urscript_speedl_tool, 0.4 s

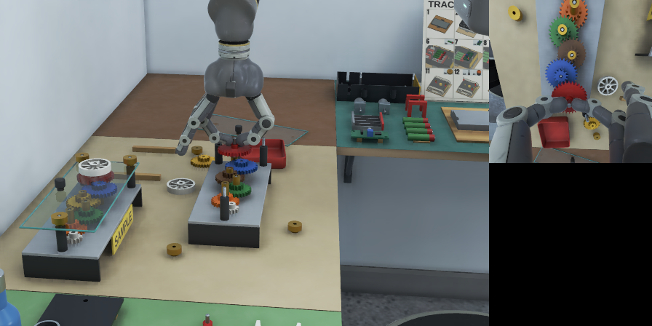R -18 497 1337, 0 100 0, -99 0 10, 6, tips 0 -18 158, 30 99 175, 0 12 160, -30 99 174. Base. Camera 603, 0 37 93, 100 -1 0

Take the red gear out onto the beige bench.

speedl(in_tool([0.148, -0.074, -0.057, 0.00, 0.01, -0.46]), a=5)
rq_move(255)
set_thumb([0.000, -0.004, 0.001])
set_index([0.000, 0.004, -0.003])
set_middle([0.000, 0.002, 0.003])
set_ring([0.000, -0.001, -0.001])
set_base([0.000, 0.000, 0.000])
